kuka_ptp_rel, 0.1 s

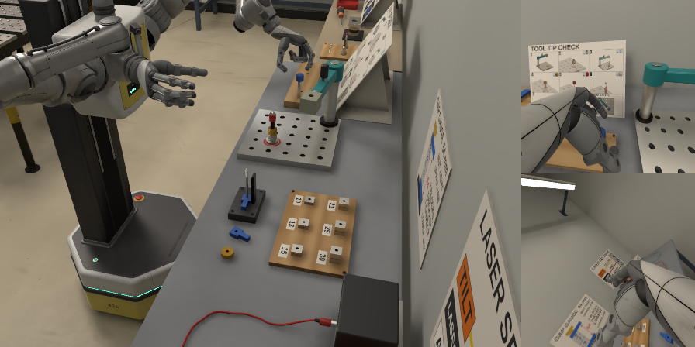R joints -32 107 65 144 -145 90 -9, 493 -405 1188, 99 13 -3, 13 -99 8, 104, tips 9 -10 133, 25 112 135, 7 113 135, -11 113 131. L joints 113 72 -112 134 48 -52 138, 623 137 989, 20 -46 -86, -92 -39 0, 37, tips 13 -14 127, 16 -88 128, 7 -47 80, -11 -44 71. Torso joints 572. Base. Camera 844 -1266 1621, -19 78 -60, 97 24 0

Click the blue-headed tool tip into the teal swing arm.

R: PTP_REL {A1 -0.06, A2 -0.02, A3 -0.08, A4 0.04, A5 -0.11, A6 -0.02, A7 0.08}
L: PTP_REL {A1 0.36, A2 1.11, A3 -1.33, A4 0.16, A5 -0.70, A6 0.63, A7 0.03}
L: GRIP(36.9)
